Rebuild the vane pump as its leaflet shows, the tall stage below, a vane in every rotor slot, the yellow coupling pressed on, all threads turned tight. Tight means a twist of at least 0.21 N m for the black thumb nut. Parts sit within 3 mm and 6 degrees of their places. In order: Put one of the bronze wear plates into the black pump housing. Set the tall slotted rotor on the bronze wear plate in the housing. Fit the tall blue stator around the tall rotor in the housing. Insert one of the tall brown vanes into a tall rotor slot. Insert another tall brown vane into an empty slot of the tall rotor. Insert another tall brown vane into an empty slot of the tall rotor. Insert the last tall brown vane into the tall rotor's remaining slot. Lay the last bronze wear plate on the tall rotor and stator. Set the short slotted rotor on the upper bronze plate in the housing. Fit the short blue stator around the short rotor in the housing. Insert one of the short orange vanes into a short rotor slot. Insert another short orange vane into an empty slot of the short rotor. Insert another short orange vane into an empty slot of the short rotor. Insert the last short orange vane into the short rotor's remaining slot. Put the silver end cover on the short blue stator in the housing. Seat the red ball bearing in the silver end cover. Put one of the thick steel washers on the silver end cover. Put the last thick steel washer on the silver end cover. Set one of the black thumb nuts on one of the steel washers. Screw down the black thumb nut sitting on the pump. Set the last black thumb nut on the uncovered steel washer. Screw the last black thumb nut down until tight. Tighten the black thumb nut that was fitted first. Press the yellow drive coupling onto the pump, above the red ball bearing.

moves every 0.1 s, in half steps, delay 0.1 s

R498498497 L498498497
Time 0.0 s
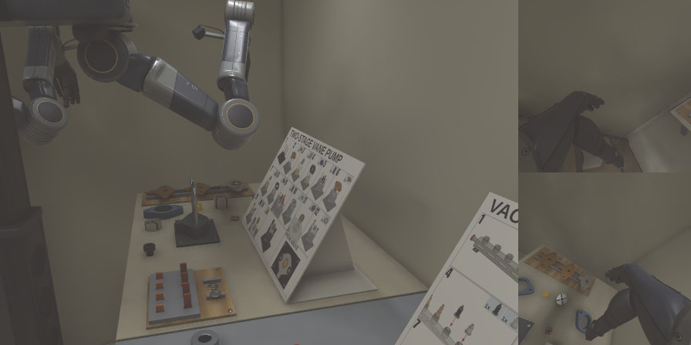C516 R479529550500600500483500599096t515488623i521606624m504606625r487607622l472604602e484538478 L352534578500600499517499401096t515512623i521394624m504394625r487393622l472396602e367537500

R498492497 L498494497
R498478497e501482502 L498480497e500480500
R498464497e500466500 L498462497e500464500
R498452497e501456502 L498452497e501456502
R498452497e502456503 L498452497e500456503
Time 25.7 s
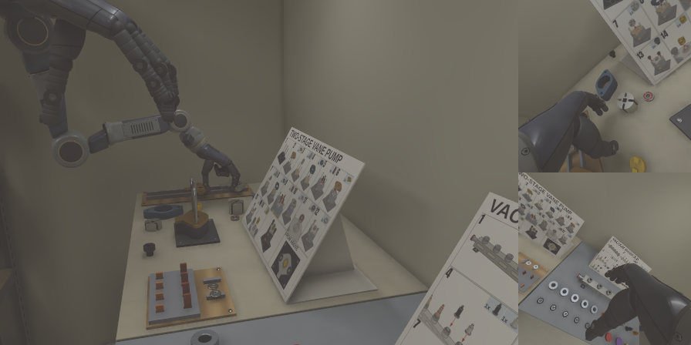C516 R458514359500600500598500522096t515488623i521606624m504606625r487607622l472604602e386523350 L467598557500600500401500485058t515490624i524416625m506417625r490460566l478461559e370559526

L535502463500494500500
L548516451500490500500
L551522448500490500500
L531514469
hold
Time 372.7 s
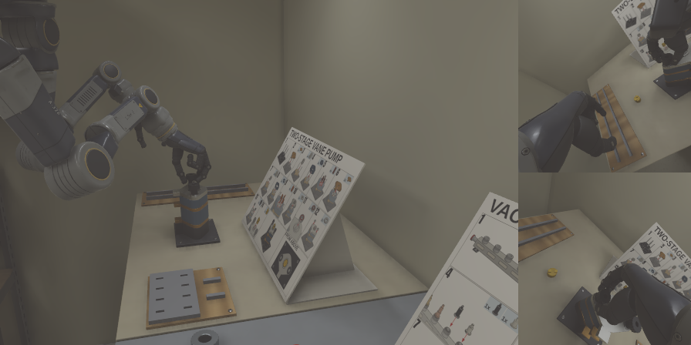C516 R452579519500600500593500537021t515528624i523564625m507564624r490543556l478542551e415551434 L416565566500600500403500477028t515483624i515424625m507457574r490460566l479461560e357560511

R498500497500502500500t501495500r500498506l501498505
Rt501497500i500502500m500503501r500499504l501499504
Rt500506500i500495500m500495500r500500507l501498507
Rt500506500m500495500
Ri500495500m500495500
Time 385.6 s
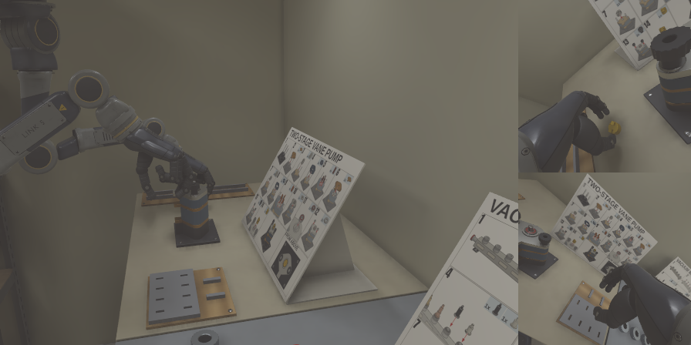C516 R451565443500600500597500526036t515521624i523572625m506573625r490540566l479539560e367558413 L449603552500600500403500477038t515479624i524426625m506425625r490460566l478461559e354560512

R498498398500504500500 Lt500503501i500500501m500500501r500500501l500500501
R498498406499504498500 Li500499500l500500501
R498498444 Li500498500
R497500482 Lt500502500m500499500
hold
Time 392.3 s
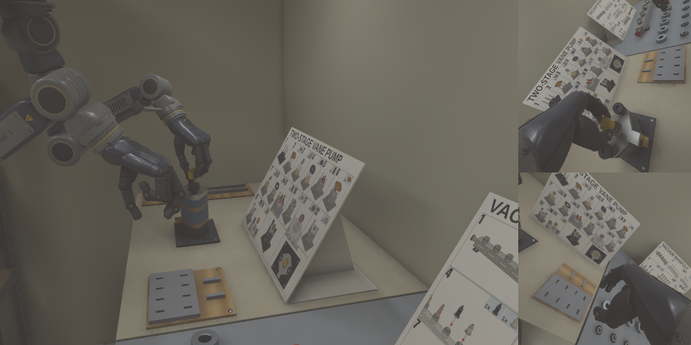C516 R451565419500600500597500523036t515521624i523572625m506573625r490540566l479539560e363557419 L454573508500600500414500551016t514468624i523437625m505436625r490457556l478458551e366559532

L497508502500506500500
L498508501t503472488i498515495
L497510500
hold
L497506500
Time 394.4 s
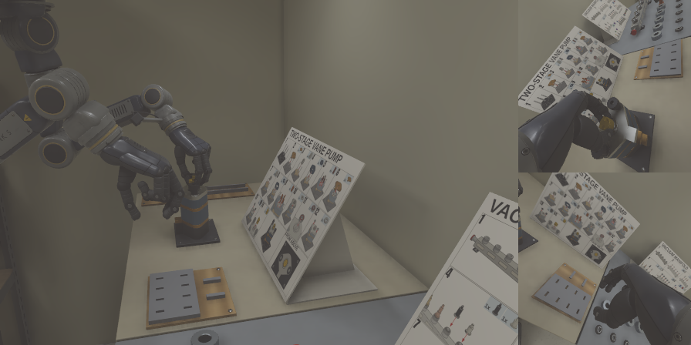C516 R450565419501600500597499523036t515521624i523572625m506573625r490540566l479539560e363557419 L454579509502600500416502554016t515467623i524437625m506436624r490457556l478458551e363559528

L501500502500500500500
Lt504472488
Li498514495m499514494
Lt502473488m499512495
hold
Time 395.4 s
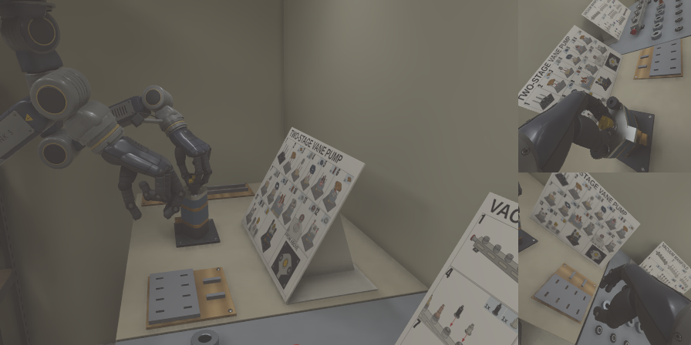C516 R451565419500600500597500523036t515521624i523572625m506573625r490540566l479539560e363557419 L454580509502600500416502554013t516466623i524437625m505438624r490457555l478458551e363559528

Lt500494498i499503499m500503499
Lt500500499i499500500m500500499
Lt500500499i500499500m500499500
Lt500501500i500498500m500497500
Lt500502500i500497500m500496500
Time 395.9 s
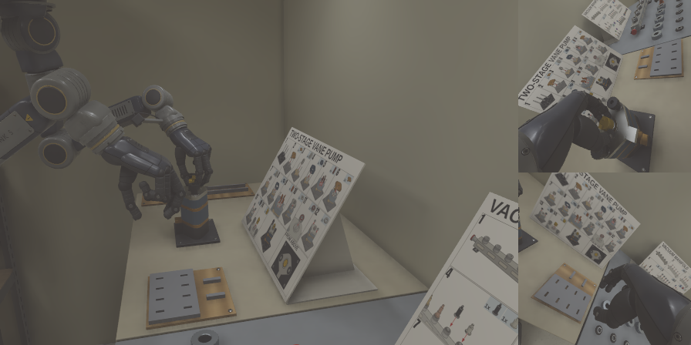C516 R451565419500600500597500523036t515521624i523572625m506573625r490540566l479539560e363557419 L455580509502600500416502554019t517470624i524435625m505436624r490457555l478458551e363559528

Lt499507500i500492499m501492500r500502504l500501501
Lt498508500i500493500m501495500l500502505
Lt499506500i500497500r500502507l500501504
Lt499502501m501499501r500500504l500501503
Lr500500502l500500502
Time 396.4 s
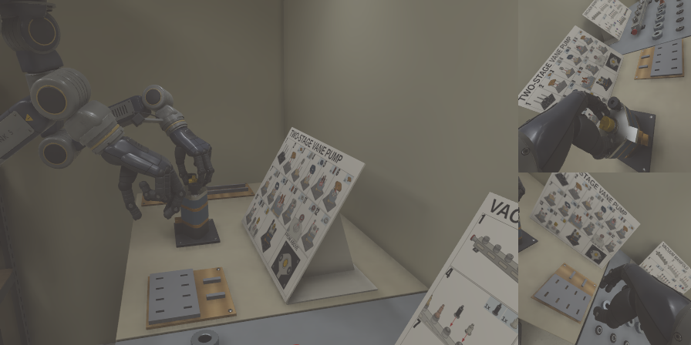C516 R451565419500600500597500523036t515521624i523572625m506573625r490540566l479539560e363557419 L455579509502600500416502554034t515478624i524428625m506429625r490459561l478460555e363559528

Lr500500502
Ll501500502
Lr500500502
Lr500500502l500500502
L497498500l500500502
L499488498
L499476498501500502500
L499472498
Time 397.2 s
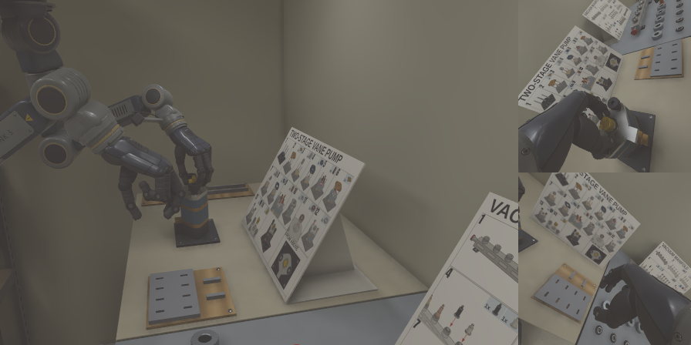C516 R451565419500600500597500523036t515521624i523572625m506573625r490540566l479539560e363557419 L455578509502600500416502554034t515478625i524429625m506428625r490459565l478461559e363559528

L499474498
L500474500500500503500
L499474498
L499484498
hold
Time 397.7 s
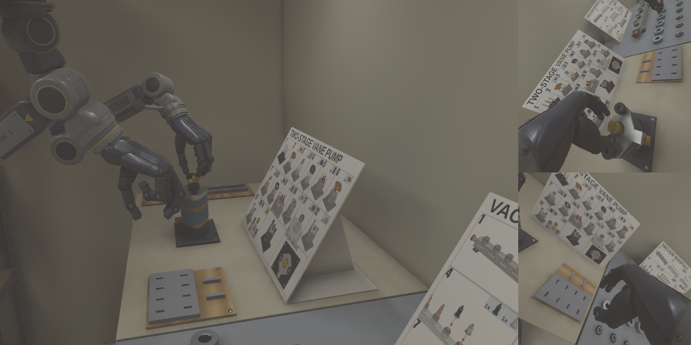C516 R451565419500600500597500523036t515521624i523572625m506573625r490540566l479539560e363557419 L455571509500600500416500554034t515478625i524429625m506428625r490459566l478460560e368558534

hold
Lt500495500i500504500m500505500
Lt500487500i500511500m500512500
Lt500487500i500511500m500513500
Lt500496499i499502500m500502499
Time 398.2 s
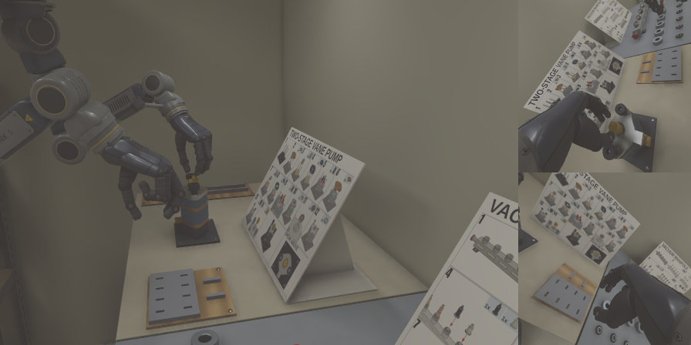C516 R451565419500600500597500523036t515521624i523572625m506573625r490540566l479539560e363557419 L455570509500600500416500554014t515468625i524438625m506439626r490459566l478460560e369558534

Lt501486495i498506498m499507497r500500499l501500499
Lt500496499i499502500m500503499r500501500l501500500
Lt501486496i499508498m500509498r500500499l500500498
Lt502480491i499511496m500511495r500500497l500500497
Lt500505502i501500501m500498502r500500501l500500501
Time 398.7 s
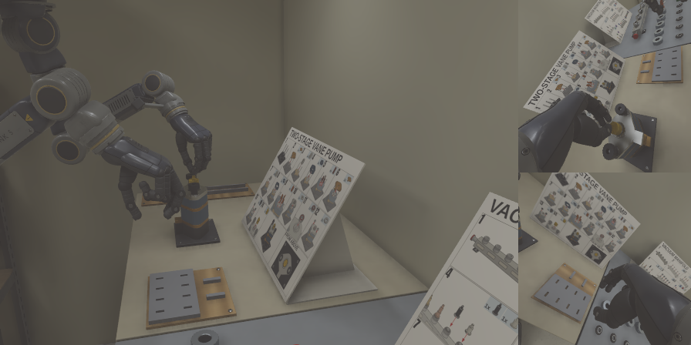C516 R451565419500600500597500523036t515521624i523572625m506573625r490540566l479539560e363557419 L455571509500600500416500554000t516456621i523444624m506446623r490460565l479460558e369558534

Lt499507503i501497502m500497502r500500501l500500501
Lt499510503i501498501m500496502r500500502l500500502
Lr500500501
Lt500503501
hold
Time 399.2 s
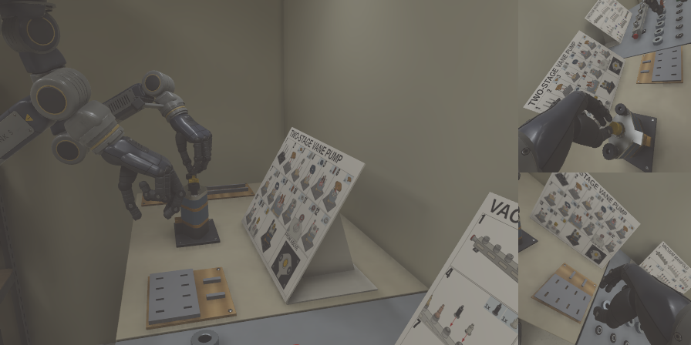C516 R451565419500600500597500523036t515521624i523572625m506573625r490540566l479539560e363557419 L455571509500600500416500554006t515464624i524443625m506443625r490460566l478461559e369558534

hold
L497502500
L497506500
L497508500
L498508501
L498510501
L497510500
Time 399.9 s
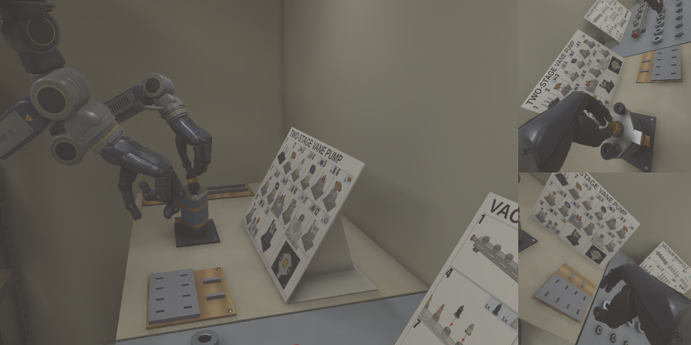C516 R451565419500600500597500523036t515521624i523572625m506573625r490540566l479539560e363557419 L455572509500600500416500554006t515464624i524443625m506443625r490460566l478461559e368558533

L497510500i500500501
L497512500
L496516501
L497520502
L495524504
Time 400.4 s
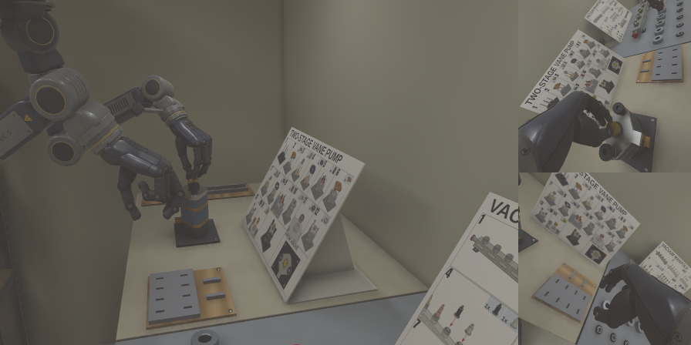C516 R450565419500600500597500523036t515521624i523572625m506573625r490540566l479539560e363557419 L455573508501600499416502554005t515464624i524444625m506443625r490460566l478461559e367558532

L495528504t500499500i500498501
L501500502500500500500
L498500504502500503500i500497501
L500504503501500502500
Li500499500
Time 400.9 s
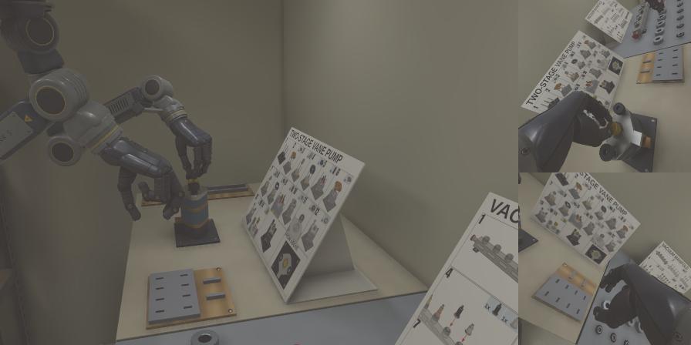C516 R451565419500600500597500523036t515521624i523572625m506573625r490540566l479539560e363557419 L455573508502600499416502554006t515464625i524443626m506443625r490460566l478461559e367559532

hold
hold
L494496502502502503500
L492490503504502505500i500501500
L496490501
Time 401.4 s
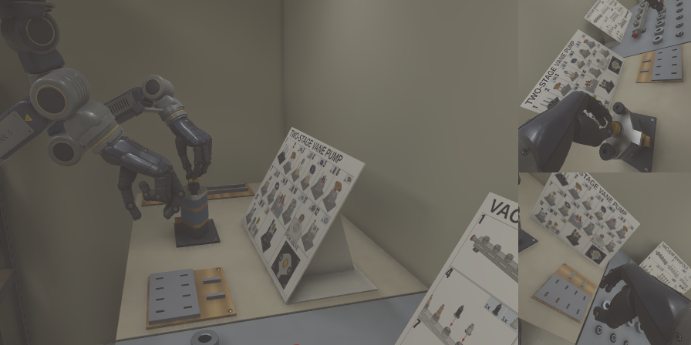C516 R451565419500600500597500523036t515521624i523572625m506573625r490540566l479539560e363557419 L455573509500600500416500554006t515463625i524441626m506443625r490460566l478461559e367558532

Lt500504500i500497500m500496501
Lt500513500i500488500m500487500
Lt500514500i500487500m500487500
hold
Lm500496500
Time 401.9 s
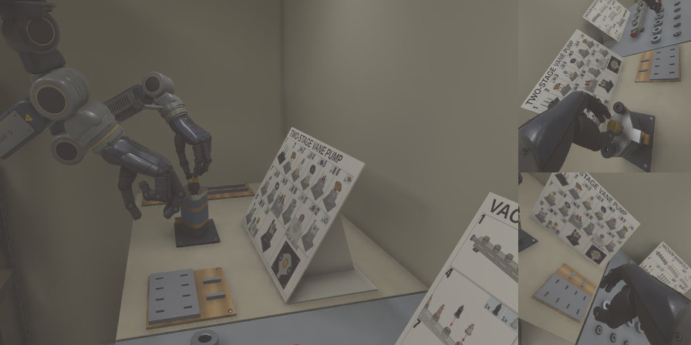C516 R451565419500600500597500523036t515521624i523572625m506573625r490540566l479539560e363557419 L454572509499600501416499554029t515475625i524431626m506431625r490460566l478461559e368558533

hold
hold
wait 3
L498512501
L498524501
L497530500
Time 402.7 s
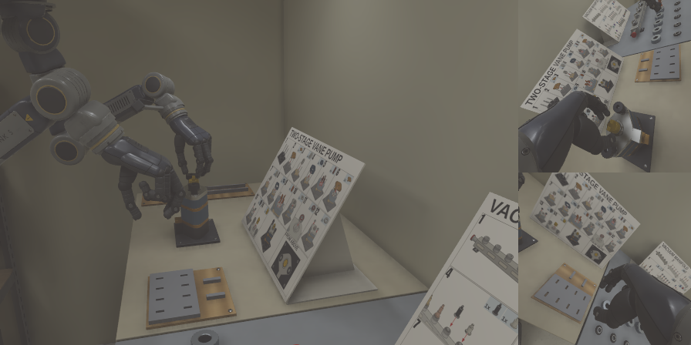C516 R451565419500600500597500523036t515521624i523572625m506573625r490540566l479539560e363557419 L454573509499600501416499554034t515478624i524429626m506428625r490460566l478461559e368558533

L498528497
L499516498
hold
hold
Lt500494500i500505500m500504500
Li500506500m500511500
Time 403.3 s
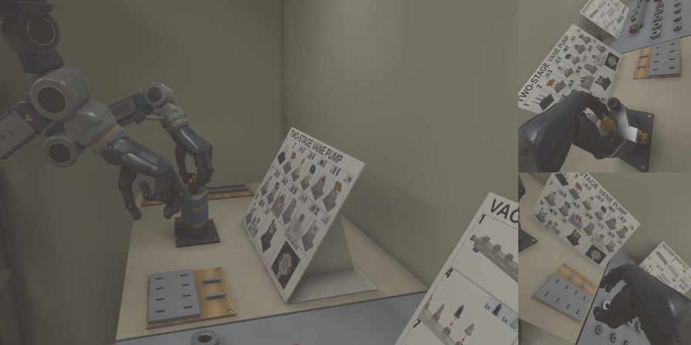C516 R451565419500600500597500523036t515521624i523572625m506573625r490540566l479539560e363557419 L455578509499600501416499555033t515478625i524429626m506429625r490460566l478461559e365559530

Lt500494500i500506500
Lt500495500i500506500m500505500
Lt500495500i500501500m500499500
L496500501498500501500t500500499i500502499m500502499
Lt501488496i499508497m499509496r500500499l500500499
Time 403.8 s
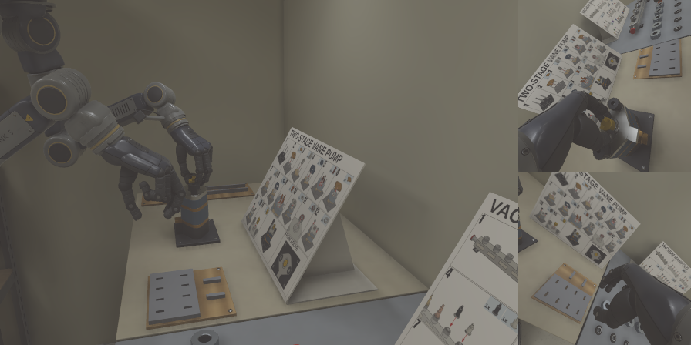C516 R451565419500600500597500523036t515521624i523572625m506573625r490540566l479539560e363557419 L455578509499600501416499555020t515471625i524435626m507436626r490460566l478461559e365559530

Lt502477492i498514496m499515494r500500497l500500497
Lt503469487i497518494m499518492l501500497
Lr500500497
Li497517494m499517492r500500497l501499498
Ll501499498
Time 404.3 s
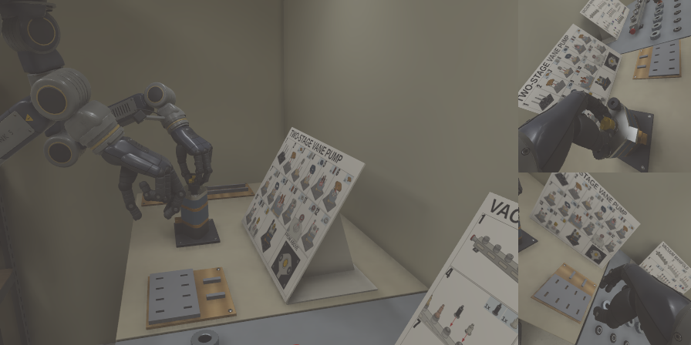C516 R451565419500600500597500523036t515521624i523572625m506573625r490540566l479539560e363557419 L455579509499600500416499555016t515468624i524437625m506437625r490460563l479461556e365559530

Lt503472488r500500497l500500498
L497498500t502479493i498513496m501513495r500500497l500500498
L497496500t502484495i498511497m501510496l500500498
L497494500t502485495i498510497r500499497l500499498
L497494500t502483494i498511496l500499498
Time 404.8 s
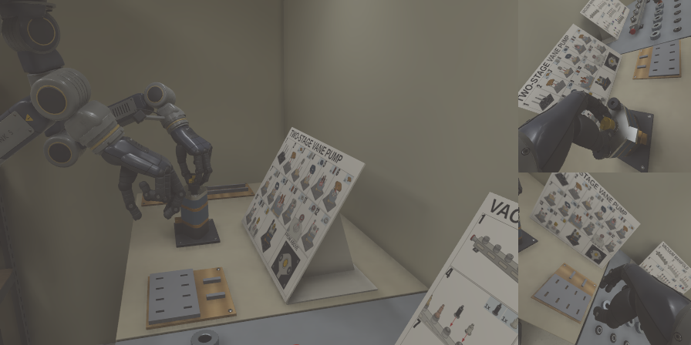C516 R451565419500600500597500523036t515521624i523572625m506573625r490540566l479539560e363557419 L455578509499600500416499554016t515469624i524437626m506437626r490460559l479460553e365559530

Lt502482494m500511495
Lt502480493i498513496m500512495r499499499l500499499
Lt502478492m500513494
Lt502477491i498514495m500514494r499498499
Lt502477492
Lt502478492i497513495m499513494
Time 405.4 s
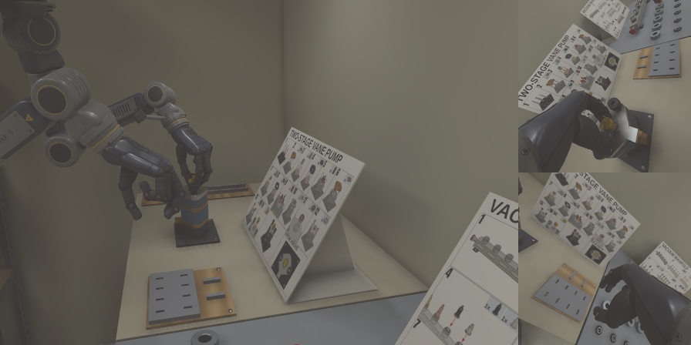C516 R451565419500600500597500523036t515521624i523572625m506573625r490540566l479539560e363557419 L455578509499600500416499554016t515469624i524437626m507437626r490458556l478458551e365559530

hold
L497498500
Lt503479493i498512496
hold
hold
Lt502482494i498510497m500510496
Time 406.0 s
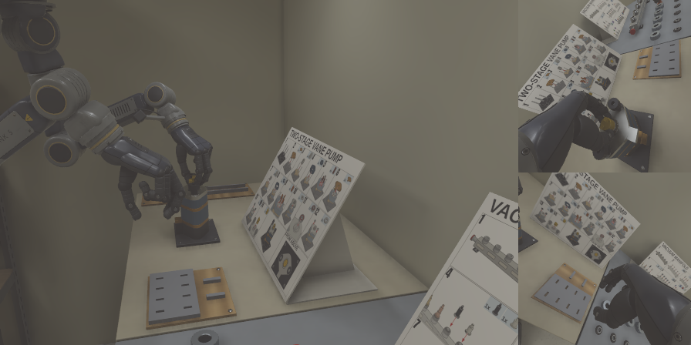C516 R451565419500600500597500523036t515521624i523572625m506573625r490540566l479539560e363557419 L455578509499600500416499555016t515469624i524437625m506438625r490457556l478458551e365559530

Lt501492498i499504499m500504499
Lt500501500i500499500m500499500
Lt500502500i500498500m500498500
Lt500503500i500497500m500497500
Lt500504500i500497500m500497500
Lt500505500i500495500m500495500r500501504l501502502
Li500497500m500496499l500501503
Lr500502507l501502506
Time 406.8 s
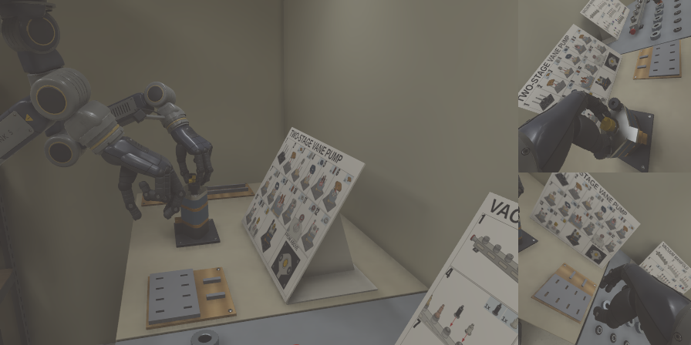C516 R451565419500600500597500523036t515521624i523572625m506573625r490540566l479539560e363557419 L455578509499600500416499554029t515475624i524431626m506431626r490458558l478459552e365559530

Ll500500504
Lr500500503l500500502
Lr500500502l500500502
Lr500500502
hold
Lr500500502l500500501
L497496500
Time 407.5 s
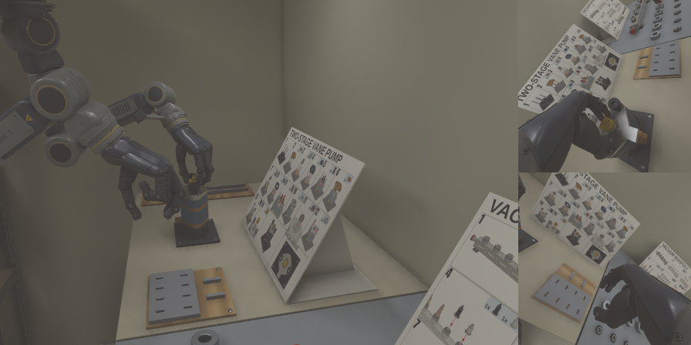C516 R451565419500600500597500523036t515521624i523572625m506573625r490540566l479539560e363557419 L455578509499600500416499555031t515476624i524430626m506430625r490459565l478460558e365559530

L497470500
L496436501l501501501
L479438526502490499500
L461462558500476500500
L447482576500468500500
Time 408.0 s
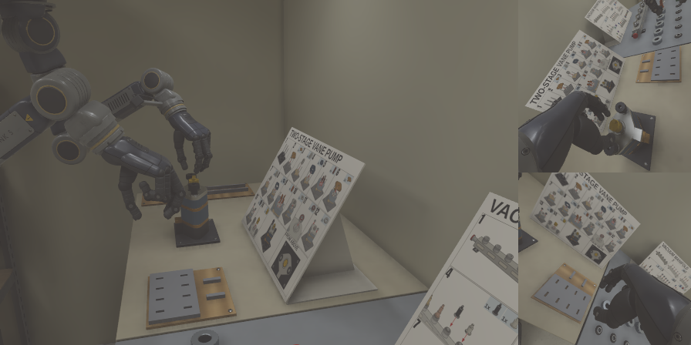C516 R451565419500600500597500523036t515521624i523572625m506573625r490540566l479539560e363557419 L453568511499600501414499552031t515477624i524430626m506430625r490459566l479461560e368558533

L440492583500466500500
L441496588500466500500
L441498588501464502500
L441498588501464502500
L441498588503466500500
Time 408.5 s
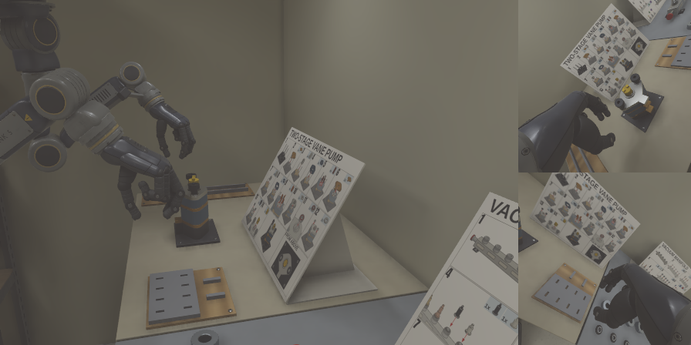C516 R450565419500600500597500523036t515521624i523572625m506573625r490540566l479539560e363557419 L438565534500600500402500521031t515477624i524430626m506430625r490459566l479461560e357560519

L441498588503466500500
L438498587501464502500
L438498587501464502500
L442496585500466500500
L462498556500478500500
